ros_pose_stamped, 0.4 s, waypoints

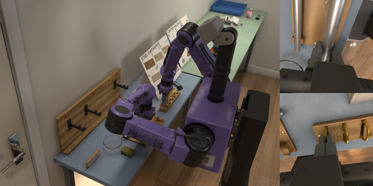R 355 -355 58, 0 0 -100, -7 -100 0, 5. L 371 -56 89, 0 0 -100, -100 6 0, 21. Base. Camera -23 1049 1073, 30 -78 -55, -92 -38 4
right_pose: {position: {x: 0.3553, y: -0.3546, z: 0.0581}, orientation: {x: -0.999, y: 0.035, z: 0.000, w: 0.002}}
right_gripper: {position: 0.0053}
left_pose: {position: {x: 0.3712, y: -0.0562, z: 0.0887}, orientation: {x: 0.685, y: -0.728, z: 0.000, w: 0.001}}
left_gripper: {position: 0.0209}
base: {forward: 0.0000, left: 0.0000, turn_left: 0.000}

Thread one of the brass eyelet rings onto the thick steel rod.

right_pose: {position: {x: 0.3600, y: -0.3489, z: 0.1017}, orientation: {x: -0.999, y: 0.036, z: -0.003, w: 0.000}}
right_gripper: {position: 0.0000}
left_pose: {position: {x: 0.4639, y: 0.0225, z: 0.1464}, orientation: {x: 0.682, y: -0.731, z: 0.000, w: 0.001}}
left_gripper: {position: 0.0000}
base: {forward: 0.0002, left: 0.0000, turn_left: 0.000}
